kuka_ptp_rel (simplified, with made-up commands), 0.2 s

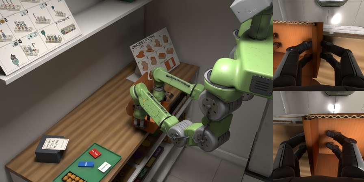R joints 1 -13 59 56 39 -127 -48, 495 -227 881, 1 -10 -100, -1 100 -10, 39, tips 19 -28 147, 18 27 146, -18 28 147, -18 -28 147. L joints -23 2 42 63 56 -129 -18, 496 -24 902, 0 -19 -98, 0 98 -19, 4, tips 18 10 142, 18 -10 142, -18 -10 142, -18 10 142. Torso joints 771. Base. Camera -57 1054 1961, 40 -72 -57, -88 -48 0

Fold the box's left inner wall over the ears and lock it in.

R: GRIP(47.8)
L: PTP_REL {A1 -2.55, A2 1.51, A3 -0.08, A4 -1.77, A5 -3.61, A6 -1.77, A7 2.50}
L: GRIP(0.0)
